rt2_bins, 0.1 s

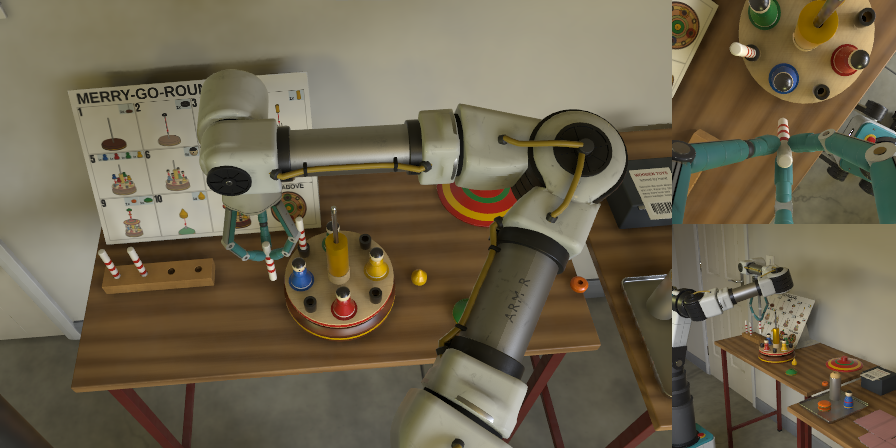R 485 -105 201, 1 1 -100, -100 7 -1, 7, tips 0 -10 198, 9 5 199, -8 4 199. Base. Camera -40 -152 979, 58 -7 -81, -18 -98 -4

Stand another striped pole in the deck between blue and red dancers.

0 124 121 123 128 128 128 255 128 128 128 128 128 128 128 128 128 128 128 128
